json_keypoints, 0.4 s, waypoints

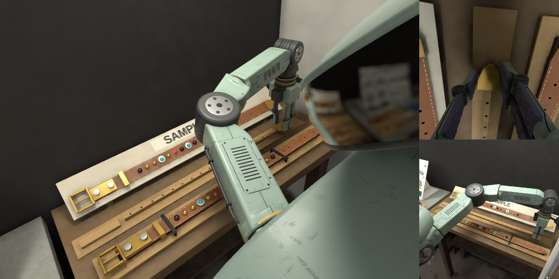R 662 -441 22, 0 0 -100, -100 -7 0, 35. Base. Camera 139 205 576, 67 -44 -60, -60 -80 -8
{"arm": {"points": [661.2, -441.0, 141.7, 689.0, -438.7, 21.8, 634.1, -442.6, 21.6]}, "base": [0.0, 0.0, 0.000]}

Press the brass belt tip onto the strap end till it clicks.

{"arm": {"points": [642.4, -451.0, 174.6, 653.1, -450.0, 54.7, 632.9, -451.4, 54.6]}}
